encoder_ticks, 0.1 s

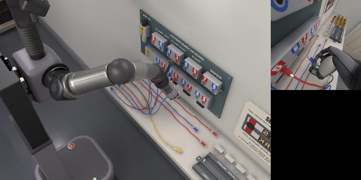R joints 143 43 5 110 78 41 -19, 511 -319 140, 45 30 -84, -1 -94 -34, 1, tips 15 28 90, 16 46 91, 5 38 52, -8 36 46. Torso joints 775. Base. Camera -143 -952 1269, 36 52 -77, 80 -60 -4
3676,2535,2110,3304,2937,2519,1837,1,15,28,90,16,46,91,5,38,52,-8,36,46,775,0,0,2048

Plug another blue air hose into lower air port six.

3659,2530,2121,3294,2935,2513,1842,0,16,36,87,18,37,85,5,37,52,-8,36,46,775,0,0,2048
